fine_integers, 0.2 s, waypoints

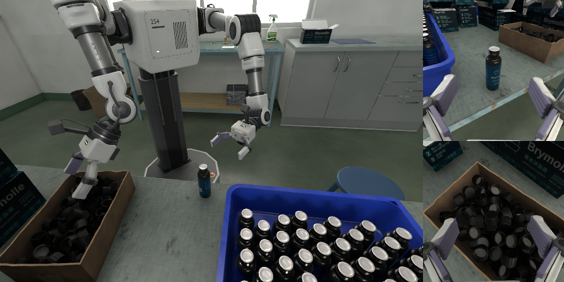R 543 -503 152, 7 -74 -67, -100 -9 -1, 96. L 627 -101 115, 24 -96 -14, -97 -24 0, 96. Camera 1009 -414 489, -68 47 -56, 59 81 -4
54277,-50307,15187,18161,-16638,8099,9600,62666,-10101,11464,15041,-11769,13026,9600

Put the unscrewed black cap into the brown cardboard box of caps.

54137,-49102,18375,18128,-16626,8061,9600,62658,-10116,11461,15059,-11773,13028,9600
